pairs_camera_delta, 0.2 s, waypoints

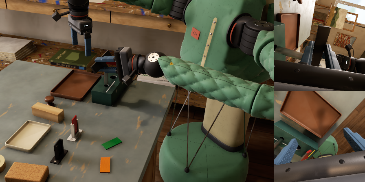R -217 -171 1277, -3 85 52, -54 -45 71, 110. L -131 -94 1159, -94 -3 34, -14 -87 -47, 26. Camera 682, 3 -85 -52

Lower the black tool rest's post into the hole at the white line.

R: position x=+0 y=+0 z=+0 rotation rx=-0.1 ry=+0.0 rz=+0.0 | L: position x=+0 y=+3 z=+2 rotation rx=+0.1 ry=+0.0 rz=+0.1 grip=-8
